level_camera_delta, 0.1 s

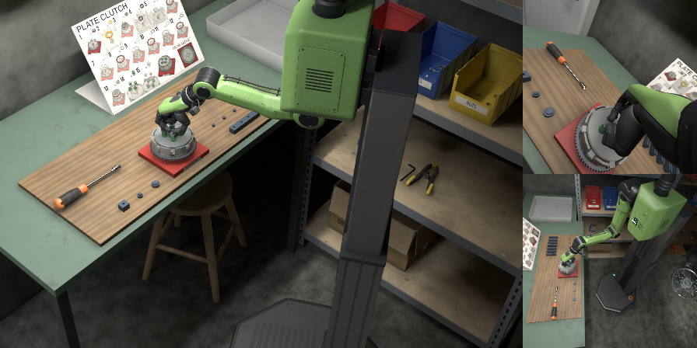R -205 1349 1586, 0 100 0, -94 0 34, 0, tips 18 35 107, 18 56 109, 6 45 62, -10 43 56. Base. Camera 2317, 3 69 73, 100 -4 0

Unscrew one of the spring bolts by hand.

R500499500500500500501t500498500i500501500m500500500r500500500 B500500500
